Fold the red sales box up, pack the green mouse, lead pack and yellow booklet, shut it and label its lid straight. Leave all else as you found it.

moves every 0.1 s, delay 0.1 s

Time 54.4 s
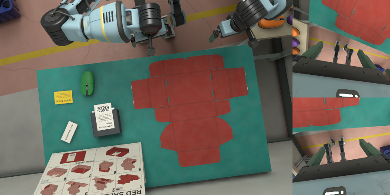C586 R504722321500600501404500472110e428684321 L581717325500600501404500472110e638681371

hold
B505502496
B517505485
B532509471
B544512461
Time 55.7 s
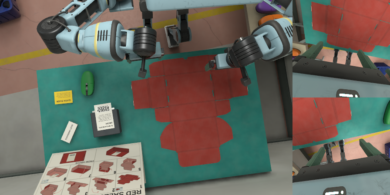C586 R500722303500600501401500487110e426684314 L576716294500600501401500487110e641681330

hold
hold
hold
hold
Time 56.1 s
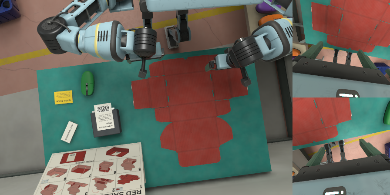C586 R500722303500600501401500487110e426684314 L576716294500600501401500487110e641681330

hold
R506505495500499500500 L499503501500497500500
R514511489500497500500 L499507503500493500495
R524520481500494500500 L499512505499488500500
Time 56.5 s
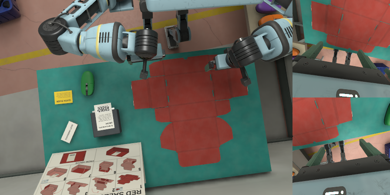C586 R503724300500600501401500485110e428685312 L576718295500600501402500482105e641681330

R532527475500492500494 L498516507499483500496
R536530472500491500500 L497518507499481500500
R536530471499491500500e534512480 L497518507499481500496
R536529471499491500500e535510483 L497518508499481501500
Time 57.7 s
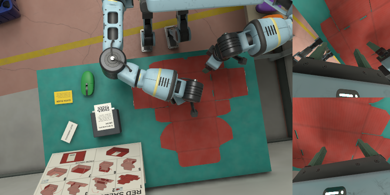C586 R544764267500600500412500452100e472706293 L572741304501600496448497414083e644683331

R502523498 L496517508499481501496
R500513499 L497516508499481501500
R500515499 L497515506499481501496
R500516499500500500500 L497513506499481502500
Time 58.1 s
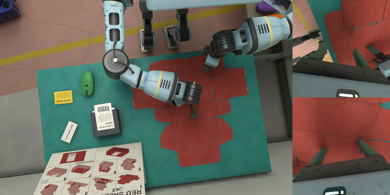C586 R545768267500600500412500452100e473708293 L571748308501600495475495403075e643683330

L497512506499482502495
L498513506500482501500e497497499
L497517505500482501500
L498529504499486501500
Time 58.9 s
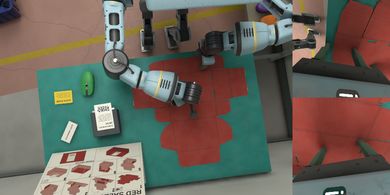C586 R545768267500600500412500452100e472708293 L569766312501600493512493401070e640689326

R500516499
L501507498
hold
L501506497
R499517500 L503504491
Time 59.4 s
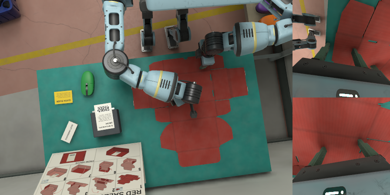C586 R545768267500600500412500452100e472708293 L569766312501600494512494401070e640689326

R498518501 L504502485
L504502483
R498518502 L503502488
L502500491
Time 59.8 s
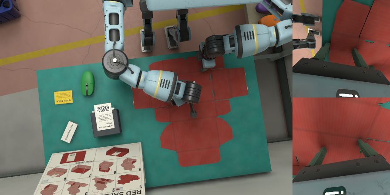C586 R545768267501600499412500452100e472708293 L570766309501600495512495401073e641690326

L502498491
L502494492
L501490491
L501486490
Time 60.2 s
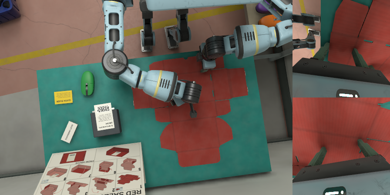C586 R545768267501600499412500452099e472708293 L570765309501600495512495401073e641689326

L502483488498500500507
L502480485
L502478481
L503479476e499490504
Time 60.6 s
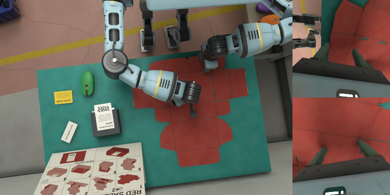C586 R545768267501600499412500452099e472708293 L570758305501600494512494401070e642686328

L503482477499500501500e499493503
L504487471497500507500e510503506
L505494465495500514500e521515509
L507503463493499517500e524521510
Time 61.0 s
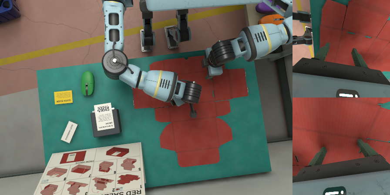C586 R545768267501600499412500452099e472708293 L572751294493599490513491401070e646687331

L506510464492499518500
L505516468493499516500
L505520472494499513500
L503521479495499509500
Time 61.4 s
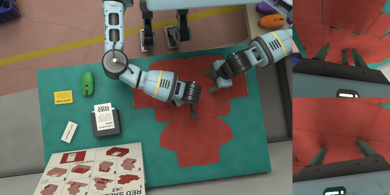C586 R545768267501600499412500452099e472708293 L574755280470593480517484403070e654698334

L502519487496499506500
L501511493
hold
hold
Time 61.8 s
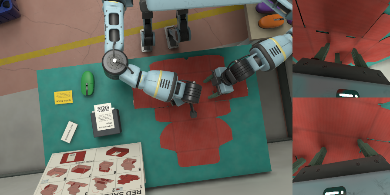C586 R545768267501600499412500452099e472708293 L575761276463589475520481404070e656703334

L500501499
hold
hold
L500502498
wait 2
L500501498
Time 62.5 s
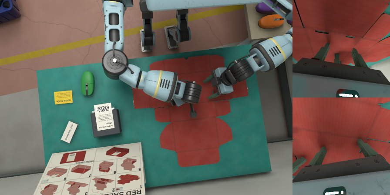C586 R545768267501600499412500452099e472708293 L575762275463589475520481404070e655703334

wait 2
L500496504501500498500
L499491511502501495500
L497488522504502490500e492479498
L496489533506502487500e489475497
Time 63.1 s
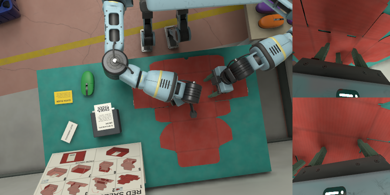C586 R545768267501600499412500452099e472708293 L574759279468592477518482403070e654698334

L495491540507502486500e488475497
L494495543507501487500
L493500545506501487500
L494506543506501487500
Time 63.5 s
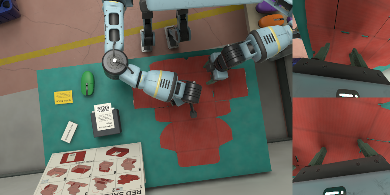C586 R545768267501600499412500452099e472708293 L572755297487598486512488402070e648689332

L496519533506500489500e481492488
L497530520504500493500
L498528509
L499519502
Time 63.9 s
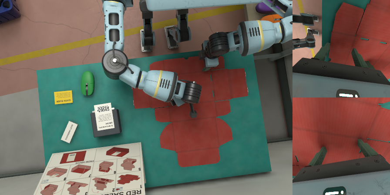C586 R545768267501600499412500452099e472708293 L570764310501600493510493401070e642689327

L500509499
L500506498
L500506498500500500500
hold
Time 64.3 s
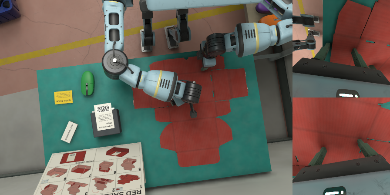C586 R545768267501600499412500452099e472708293 L570766311501600494510494401070e642690326

R498519502 L500506497
R498521502 L501505494
R498523501 L501503489
L502503487
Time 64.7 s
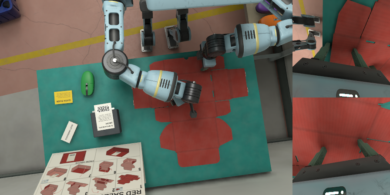C586 R545768267501600499412500452099e472708293 L570766310501600495510495401072e642690326

L502503487
L501501489
L501499490
L501495490
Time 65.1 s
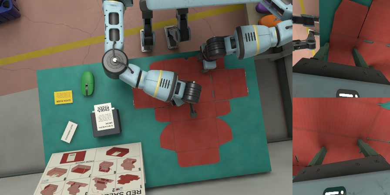C586 R545768267501600499412500452099e472708293 L571766308501600495510495401074e642690326

L502492489
L502488487498500500506
L502484484
L502482480e498489504
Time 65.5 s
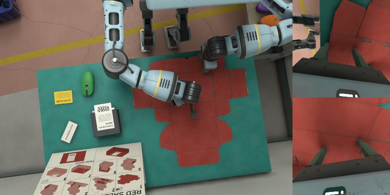C586 R545768267501600499412500452099e472708293 L571762308501600496510496401074e642689327

L503483476
L503484471
L504487467495499501500
L505490463493499507500
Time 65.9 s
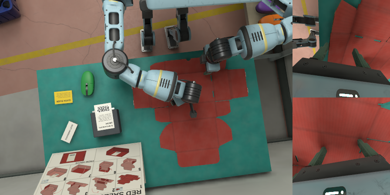C586 R545768267501600499412500452099e472708293 L571754301500600496511496401072e642686328

L506492462492500514500
L506499462492500518500
L506507462492499519510e523523511
L506515463492498517500
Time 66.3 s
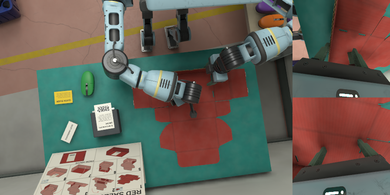C586 R545768267501600499412500452099e472708293 L573752287480597486513488402071e651693332

L506521468493498513497
L505523476494499509500
L504521480495499506500
L504521480
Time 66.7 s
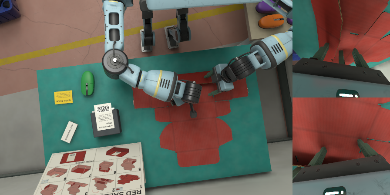C586 R545768267501600498412500452099e472708293 L574757279463591479517485403075e656701335

hold
hold
L503516484494498499505
hold
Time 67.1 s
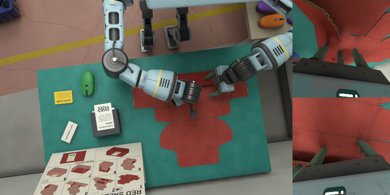C586 R545768267501600498412500452099e472708293 L574758279461590481518487402075e655702334

hold
L503513485
hold
hold
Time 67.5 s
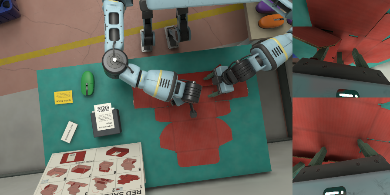C586 R545768267501600499412500452099e472708293 L574760278462590480518486403074e655703334

L503508487495499499500
hold
hold
hold
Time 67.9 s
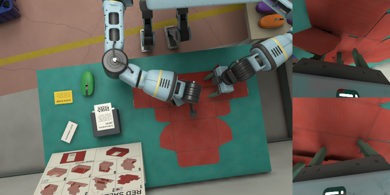C586 R545768267501600498412500452099e472708293 L574760278462590479518485403074e655703334

L502499490
L502488494495499498500
L501474506497500496500e502481507
L502464521501501495490e503475511
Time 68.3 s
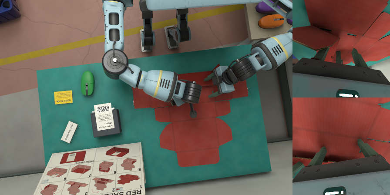C586 R545768267501600499412500452099e472708293 L575756278464590476518482403070e656699335

L504466534504502495493e505475515
L507476542507502494473e506482515
L509485546509502493500e507488514
L511493549510503493474e508493514
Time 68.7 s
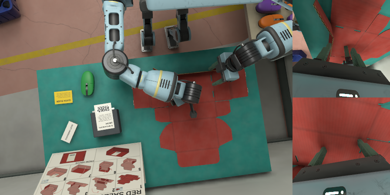C586 R545768267501600499412500452099e472708293 L576743294471594483515487402049e659690342

L513502550510503493500e510503512
L514511547509502492500e511508510
L513528533505501492500e506511504
L511541518501500492506e504512499
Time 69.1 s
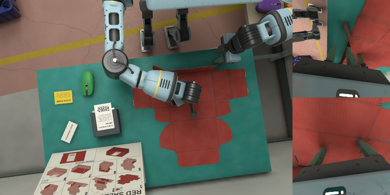C586 R545768267501600499412500452099e472708293 L582745315482598496510497401031e663693346

L513541504497499493500e502512498
L515533494494499494515e504510501
L518524485494499496500
L520515478494499498516
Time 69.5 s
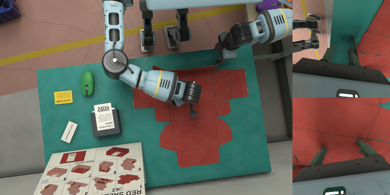C586 R545768267501600499412500452099e472708293 L588761317492599490511491401049e664698346

L515508471497500500500
L506503468501500502507
L494498470506501506500
L485494475508502510500
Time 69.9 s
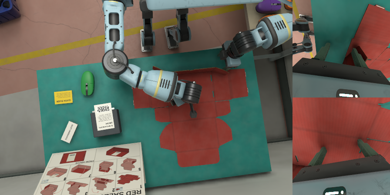C586 R545768267501600499412500452099e472708293 L592764305490599488512489401070e664701345

L478490481507502512500
L473488487505501510495e489498486
L470488493502500506500e485492484
L470490496501500502479e484492483
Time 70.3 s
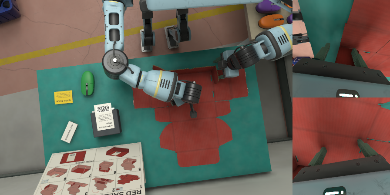C586 R545768267501600499412500452099e472708293 L582759298475597497510500401065e659700339

L477495497500500501500e486495486
L485499498500500501470e491495492
L493501498e495497496
L499502497e498502498
